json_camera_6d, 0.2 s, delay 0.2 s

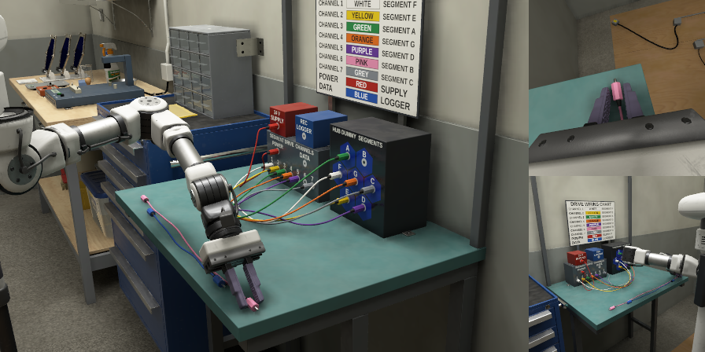R -26 225 1064, 36 85 -37, -88 19 -44, 23. Base. Camera 563, -4 -95 -32
{"arm": {"position": [-0.026, 0.225, 1.064], "rotation": [0.304, -0.484, -0.821, -0.880, 0.187, -0.436], "gripper": 0.023}, "base": [0.000, 0.000, 0.000]}

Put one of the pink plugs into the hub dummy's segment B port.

{"arm": {"position": [-0.026, 0.227, 1.064], "rotation": [0.303, -0.485, -0.820, -0.880, 0.187, -0.436], "gripper": 0.000}, "base": [0.000, 0.000, 0.000]}
